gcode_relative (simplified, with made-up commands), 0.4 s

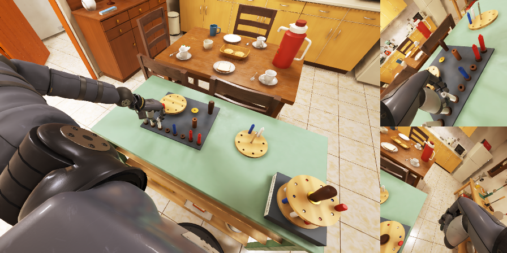R 530 -275 405, 0 0 -100, 100 0 0, 0, tips 21 44 80, 18 48 125, 6 44 75, -10 40 66, -23 39 60. L 399 479 79, 0 0 -100, -98 21 0, 6, tips 16 -36 123, 23 -58 125, 6 -56 125, -10 -40 63, -21 -39 56. Base. Head 39 52. Camera 108 47 673, 47 38 -79, 63 -78 0

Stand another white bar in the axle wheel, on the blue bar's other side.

T2 G91 G1 X14.0 Y-22.5 Z29.8 A-0.1 B0.2 C2.2 S0.0
T2 M100 (thumb) -1.2 -0.3 0.8
T2 M100 (index) 0.5 1.1 0.2
T2 M100 (ring) 0.1 0.0 -2.7
T2 M100 (little) -0.5 0.0 -2.2
